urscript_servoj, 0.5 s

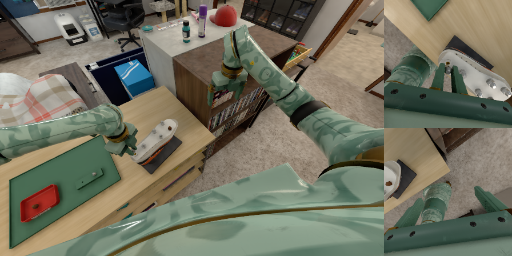R joints 46 38 -34 105 164 164 147, 440 -269 314, 0 0 -100, 0 -100 0, 110. L joints 75 35 -100 104 98 -90 156, 394 138 192, -1 0 -100, 83 -56 -1, 15. Torso joints 506. Base. Camera 91 -22 711, 53 -17 -83, -31 -95 0
servoj([0.7992, 0.6615, -0.5848, 1.8256, 2.8677, 2.8594, 2.5592]) # right
rq_move(0) # right
servoj([1.3018, 0.6024, -1.7382, 1.8220, 1.7112, -1.5719, 2.7163]) # left
rq_move(220) # left
set_torso([0.506])
set_base([0.000, 0.000, 0.0000])

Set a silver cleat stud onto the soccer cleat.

servoj([1.2578, 0.5925, -1.7434, 1.7862, 1.6562, -1.5339, 2.6891]) # left
rq_move(255) # left
set_base([0.000, 0.000, 0.0001])
